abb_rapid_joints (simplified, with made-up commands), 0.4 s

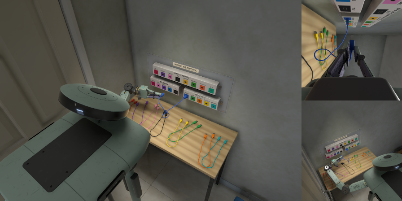R joints -72 61 57 77 -140 -88 -22, 743 158 212, 24 -97 -2, 3 -1 100, 12. Torso joints 589. Base. Camera -167 -499 1123, 59 48 -65, 59 -81 -6
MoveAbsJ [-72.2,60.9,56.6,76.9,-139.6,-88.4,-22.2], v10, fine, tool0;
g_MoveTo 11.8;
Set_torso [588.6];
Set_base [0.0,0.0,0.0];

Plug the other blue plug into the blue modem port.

MoveAbsJ [-62.2,64.2,55.1,60.5,-139.6,-91.3,-15.9], v200, fine, tool0;
g_MoveTo 0.2;
Set_base [0.2,0.0,0.0];
